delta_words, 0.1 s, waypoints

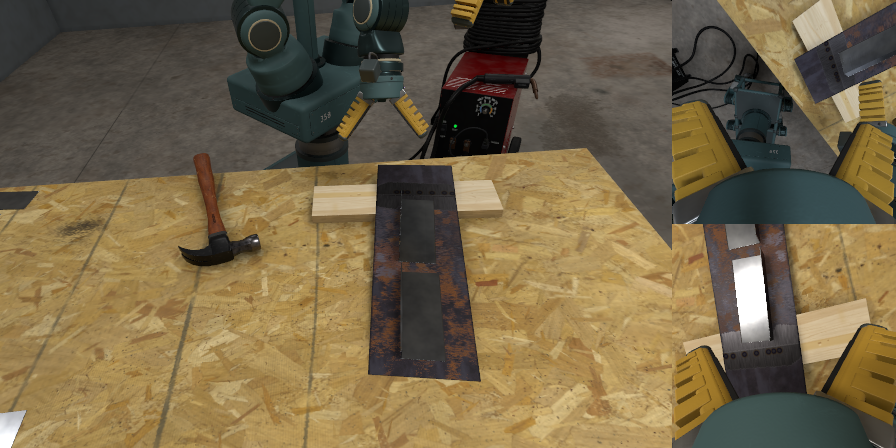R 55 395 645, -1 89 -46, -99 5 10, 87. L 222 242 755, 0 100 0, -68 0 -73, 87. Camera 550, -4 67 74, 100 6 0

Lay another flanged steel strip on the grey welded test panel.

done
